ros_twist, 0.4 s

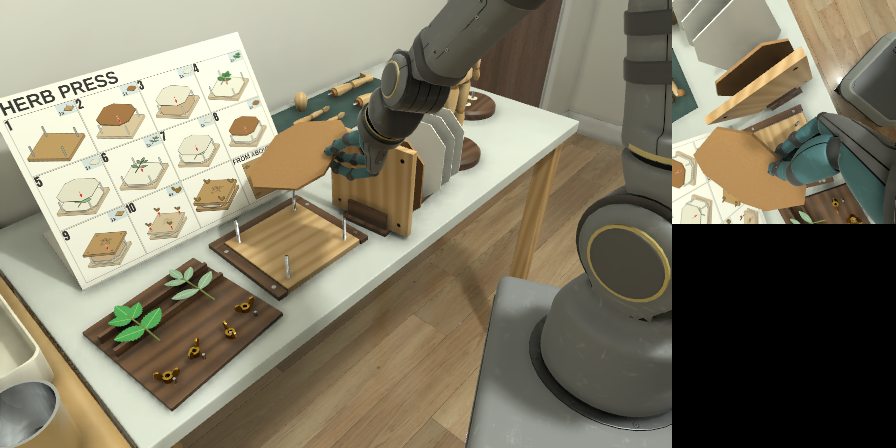R 435 -233 180, 91 -23 -34, -38 -17 -91, 0, tips 12 33 104, 18 44 106, 3 45 105. Base. Camera 186 409 586, 29 -74 -61, -94 -34 -2

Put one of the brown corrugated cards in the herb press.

twist: {linear: {x: 0.014, y: 0.070, z: -0.063}, angular: {x: 0.48, y: 0.23, z: -0.47}}
gripper: {position: 0.000}
thumb: {thumb_x: 0.000, thumb_y: 0.000, thumb_z: 0.000}
index: {index_x: 0.000, index_y: 0.000, index_z: 0.000}
middle: {middle_x: 0.000, middle_y: 0.000, middle_z: 0.000}
cmd_vel: {linear: {x: 0.000, y: 0.000}, angular: {z: 0.000}}
